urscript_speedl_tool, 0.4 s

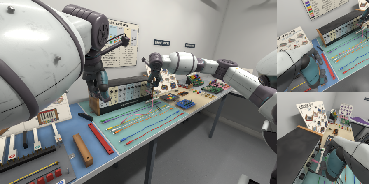R 117 313 906, -30 94 13, 72 13 68, 10, tips 23 38 133, 26 81 135, 9 55 85. L -116 210 415, 26 96 -7, 58 -21 -79, 8, tips 24 -38 133, 26 -79 135, 8 -54 93. Base. Camera 450, 3 36 93, 100 -7 0

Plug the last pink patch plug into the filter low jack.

speedl(in_tool([-0.155, -0.129, -0.055, 0.12, -0.04, -0.64]), a=5) # right
rq_move(236) # right
set_thumb([0.000, 0.003, 0.000]) # right
set_index([0.000, -0.010, 0.000]) # right
set_middle([0.000, -0.004, 0.014]) # right
speedl(in_tool([0.000, 0.000, 0.000, 0.00, 0.00, 0.00]), a=5) # left
rq_move(238) # left
set_thumb([0.000, 0.000, 0.000]) # left
set_index([0.000, 0.000, 0.000]) # left
set_middle([0.000, 0.000, 0.000]) # left
set_base([0.000, 0.000, 0.000])
